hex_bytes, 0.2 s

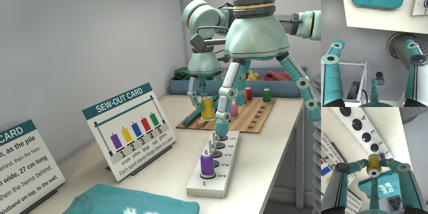R 100 290 937, 0 100 0, 9 0 -100, 32, tips 0 -25 146, 20 11 146, -20 11 146. L 135 185 523, 0 100 0, -13 0 99, 142, tips 0 82 147, 71 -41 147, -71 -41 147. Camera 506, -3 29 96, 99 11 0

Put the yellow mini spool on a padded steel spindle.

7FB809877800800800E13800800800800800800800800800800800800800800800000800800800800800800800800800
